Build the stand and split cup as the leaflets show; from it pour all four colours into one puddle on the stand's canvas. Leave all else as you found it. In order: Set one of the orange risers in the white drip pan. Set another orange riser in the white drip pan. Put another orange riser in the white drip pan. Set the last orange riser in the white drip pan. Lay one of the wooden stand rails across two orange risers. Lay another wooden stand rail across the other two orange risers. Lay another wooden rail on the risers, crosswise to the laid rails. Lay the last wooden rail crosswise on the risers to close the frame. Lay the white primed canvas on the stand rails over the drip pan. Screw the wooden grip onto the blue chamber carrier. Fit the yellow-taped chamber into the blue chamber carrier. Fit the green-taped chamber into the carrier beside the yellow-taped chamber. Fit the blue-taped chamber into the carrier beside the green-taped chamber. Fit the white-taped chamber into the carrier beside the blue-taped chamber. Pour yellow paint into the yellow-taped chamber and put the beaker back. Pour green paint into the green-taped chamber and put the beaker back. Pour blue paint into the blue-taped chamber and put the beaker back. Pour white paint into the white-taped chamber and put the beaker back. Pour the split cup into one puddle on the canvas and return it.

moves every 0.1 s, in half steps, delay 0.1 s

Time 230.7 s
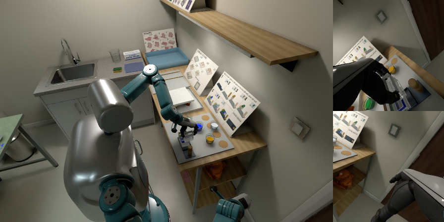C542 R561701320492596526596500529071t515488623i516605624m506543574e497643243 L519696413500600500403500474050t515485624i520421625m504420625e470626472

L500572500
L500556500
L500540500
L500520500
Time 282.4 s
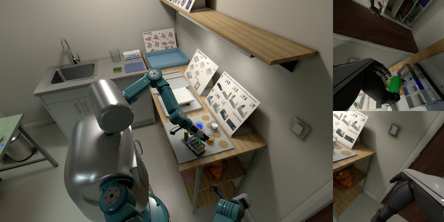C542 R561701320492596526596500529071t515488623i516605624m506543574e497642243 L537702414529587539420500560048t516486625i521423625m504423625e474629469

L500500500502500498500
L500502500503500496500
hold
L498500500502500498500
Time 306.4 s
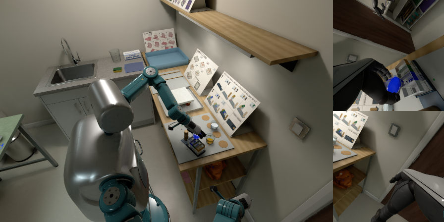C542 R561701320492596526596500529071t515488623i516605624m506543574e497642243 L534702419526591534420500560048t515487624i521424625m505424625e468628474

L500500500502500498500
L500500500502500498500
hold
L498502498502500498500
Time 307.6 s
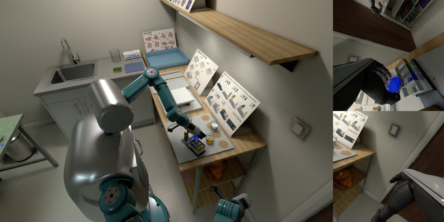C542 R561701320492596526596500529071t515488623i516605624m506543574e497642243 L534702418528588538420500560048t516487624i521424625m505424625e469629473

L501496504488500508500
L505494507481500514500
L506496509476500519500
L506494509474500519500
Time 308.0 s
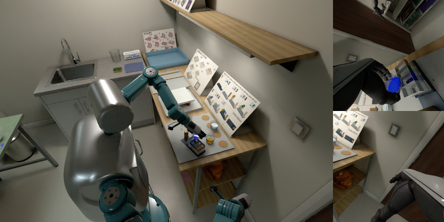C542 R561701320492596526596500529071t515488623i516605624m506543574e497642243 L534702419522593529420500560048t516487624i521424625m505424625e466627476

L507494507476500518500
L505494505481500514500
L503496505483500513500e496488499
L503496505486500509500
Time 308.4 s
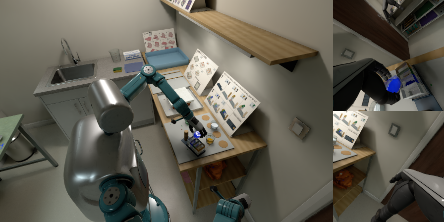C542 R561701320492596526596500529071t515488623i516605624m506543574e497642243 L535701420510599514420500561048t516487624i521424625m505424625e464625477

L504496503491500506500
L500500500495500503500
L500498500498500502500
hold
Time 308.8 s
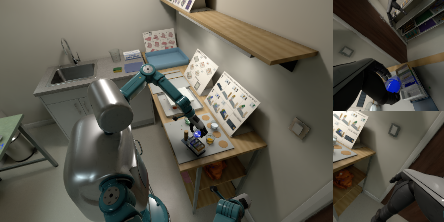C542 R561701320492596526596500529071t515488623i516605624m506543574e497642243 L535701420506600507420500561048t516487624i521424625m505424625e464625477

hold
hold
hold
hold
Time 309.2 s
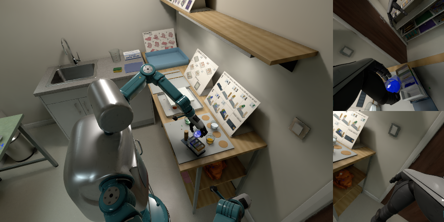C542 R561701320492596526596500529071t515488623i516605624m506543574e497642243 L535700420506600507420500561048t516487624i521424625m505424625e464625477

hold
L505498505495500505500
L511494508488500510500
L514490511483500513500
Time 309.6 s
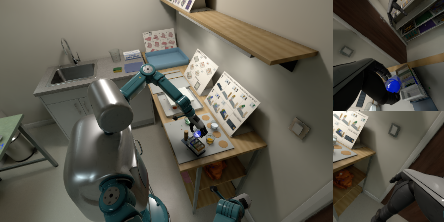C542 R561701320492596526596500529071t515488623i516605624m506543574e497642243 L535700421504600505420500561048t516487624i521424625m505424625e464626477

L514490511481500514500
L516490511481500514500
L516490511481500514500
L516488511481500514500
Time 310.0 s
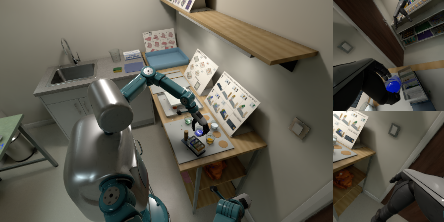C542 R561701320492596526596500529071t515488623i516605624m506543574e497642243 L538698422493599491420500561048t516487624i521424625m505424625e464632478

L514490511481500514500
L514490511481500514500
L514492513481498512500
L512494519483494511500
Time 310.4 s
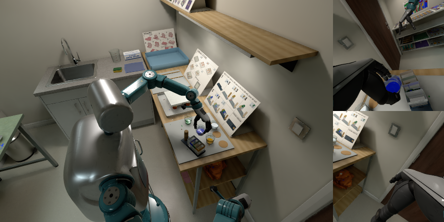C542 R561701320492596526596500529071t515488623i516605624m506543574e497642243 L541696424483596478420500560048t516487624i521424625m505424625e466638478

L511498527484490509500
L508502542486480507500
L504508560488472508500e476508519
L502510570489466506500e468506524
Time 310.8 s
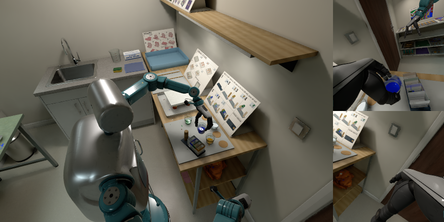C542 R561701320492596526596500529071t515488623i516605624m506543574e497642243 L543695431480592465414501552048t516487624i521424625m505424625e464641480

L501512574489464506500e462508525
L501512574489462504500e460510524
L500516571489464504500e463510521
L499526565489468504500e470514516
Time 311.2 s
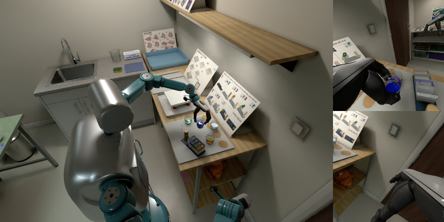C542 R561701320492596526596500529071t515488623i516605624m506543574e497642243 L543698445487588453404501528048t516487624i521424625m505424625e456643485

L501540553491472502500e482520510
L501560533496484501500e493530503
L500572512e507536495
L500566500t500482497m500507498
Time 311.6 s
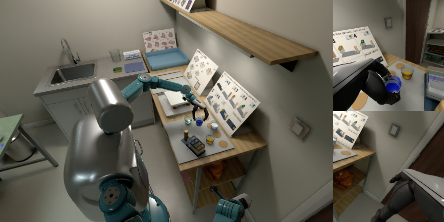C542 R561701320492596526596500529071t515488623i516605624m506543574e497642243 L543707455494585447401501512048t516487624i521424625m505424625e454649486

L502546498
L500530500
L500520500500498500500
L500512498
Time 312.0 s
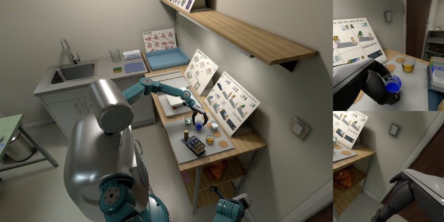C542 R561701320492596526596500529071t515488623i516605624m506543574e497642243 L543717455494585447401500512047t515487624i521424625m505424625e455653485

hold
L500500500
hold
hold
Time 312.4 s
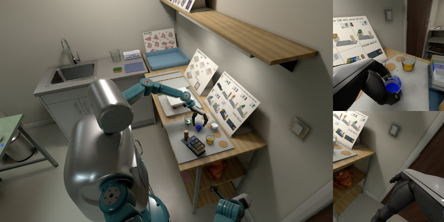C542 R561701320492596526596500529071t515488623i516605624m506543574e497642243 L544718454494585447401500512047t515487624i521424625m505424625e455654485

Lt500486499i500508499m500505499
Lt500495500i500503500m500502500
Lt500501500i500499500m500499500
Lt500501500i500499500m500499500
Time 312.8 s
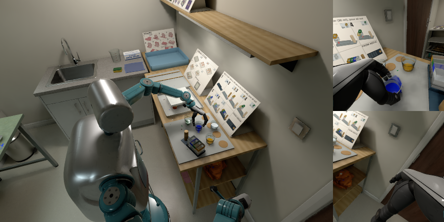C542 R561701320492596526596500529071t515488623i516605624m506543574e497642243 L544718454494585447401500512049t515488624i521424625m505423625e455654485

Lt500501500i500498500m500498500
Lt500501500i500498500m500498500
Lt500504500i500493500m500493500
Lt501509500i500489500m500490500
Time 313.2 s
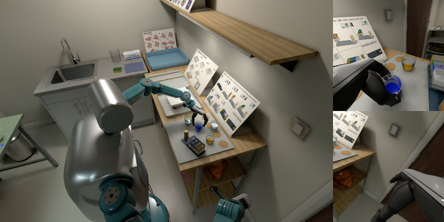C542 R561701320492596526596500529071t515488623i516605624m506543574e497642243 L544718454494585447401500512054t515490624i521421625m505421625e455654485

Lt500506500i500492500
Lt500502500
hold
hold
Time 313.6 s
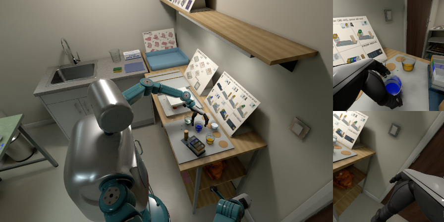C542 R561701320492596526596500529071t515488623i516605624m506543574e497642243 L544718454494585447401500512069t515496624i521412625m504412625e455654485

hold
hold
L500482500t500502500i500497500m500498500
L500462500
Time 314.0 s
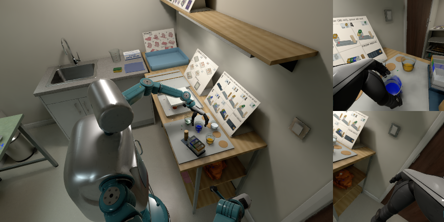C542 R561701320492596526596500529071t515488623i516605624m506543574e497642243 L544717454494585447401500512069t515496625i521412625m504411625e455653485

L502440500i500498500
L509434506500496500500
L532444515500486500500
L556464526500476502500e530478484
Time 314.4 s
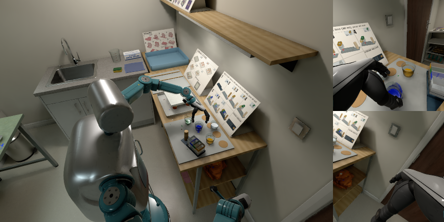C542 R561701320492596526596500529071t515488623i516605624m506543574e497642243 L545705455495585447400501510073t515497625i521409626m504410625e455647486

L573480531500470500500e544484474
L579486535500468500500e552492468
L569492531500472500500e548498467
L558494526500476500500
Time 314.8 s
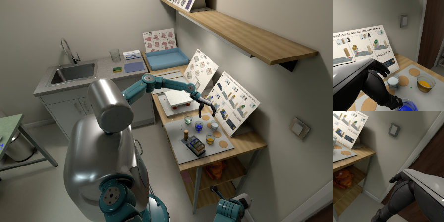C542 R561701320492596526596500529071t515488623i516605624m506543574e497642243 L560701462506585447401500489073t515497625i521409626m504410625e465645479

L541496519500482498500
L526498512500488498500
L513500507
L505500503502498500500
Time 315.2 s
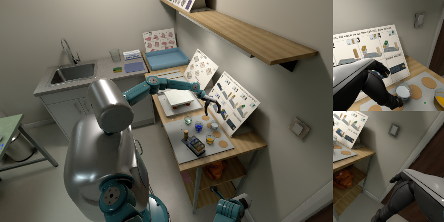C542 R561701320492596526596500529071t515488623i516605624m506543574e497642243 L568700465512585448402500478073t515497625i521409626m504410625e469646476

hold
hold
hold
hold
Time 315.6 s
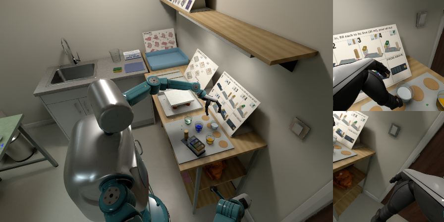C542 R561701320492596526596500529071t515488623i516605624m506543574e497642243 L568700465512585449403500478073t515497625i521409626m504410625e469646476

hold
L502518488
L505536476
L507550467
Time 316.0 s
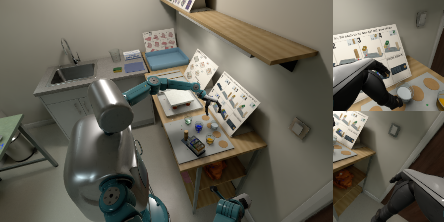C542 R561701320492596526596500529071t515488623i516605624m506543574e497642243 L569703464512585449403500478073t515497625i521409626m504410625e470647475

L507552465
L507550467
L506542473
L506534479
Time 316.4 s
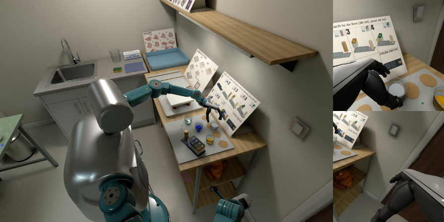C542 R561701320492596526596500529071t515488623i516605624m506543574e497642243 L570713457512585449403500478073t515497625i521409626m504410625e472652472

L503526484
L502514490
hold
hold
